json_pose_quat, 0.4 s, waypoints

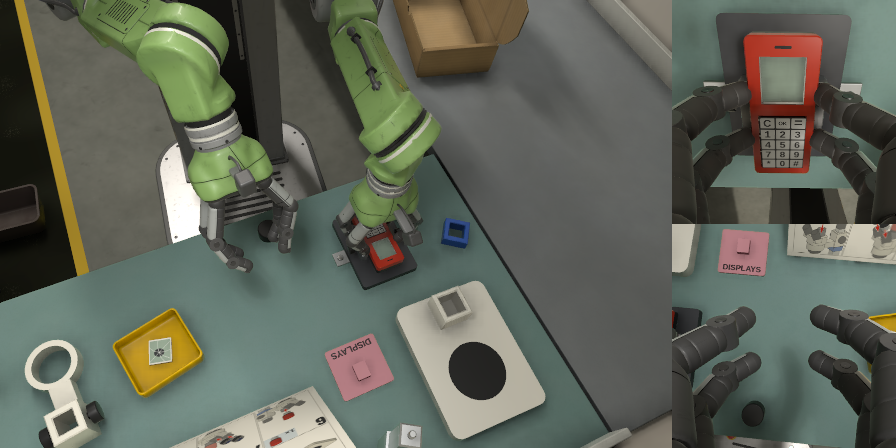R 531 -20 173, 54 13 -83, 23 -97 0, 36, tips 18 -26 147, 18 26 147, -18 26 147, -18 -26 147. L 493 166 48, 0 0 -100, 11 -99 0, 39, tips 18 26 146, 18 -29 146, -18 -29 146, -18 27 146. Base. Camera 843 -41 792, -45 18 -88, 29 96 5
{"right": {"position": [0.531, -0.020, 0.173], "rotation": [0.034, -0.950, -0.113, -0.290], "gripper": 0.036, "thumb": [0.018, -0.026, 0.147], "index": [0.018, 0.026, 0.147], "middle": [-0.018, 0.026, 0.147], "ring": [-0.018, -0.026, 0.147]}, "left": {"position": [0.493, 0.166, 0.048], "rotation": [0.001, -0.998, -0.055, 0.000], "gripper": 0.039, "thumb": [0.018, 0.026, 0.146], "index": [0.018, -0.029, 0.146], "middle": [-0.018, -0.029, 0.146], "ring": [-0.018, 0.027, 0.146]}, "base": [0.000, 0.000, 0.000]}

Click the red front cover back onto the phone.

{"left": {"position": [0.493, 0.166, 0.052], "gripper": 0.042, "thumb": [0.018, 0.028, 0.146], "index": [0.018, -0.031, 0.146], "middle": [-0.018, -0.031, 0.146], "ring": [-0.018, 0.028, 0.146]}}
